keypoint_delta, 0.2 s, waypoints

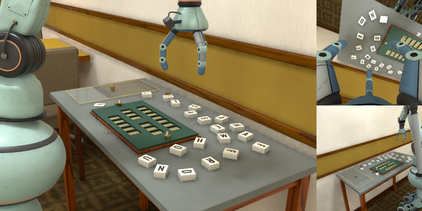R 81 218 917, 2 100 -5, -37 6 93, 111, tips 0 -66 146, 54 31 146, -54 31 146. Base. Camera 498, 0 34 94, 100 0 0

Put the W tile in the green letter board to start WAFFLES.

R513520516470497504527503480t500507500i489494500m511494500 B500500500
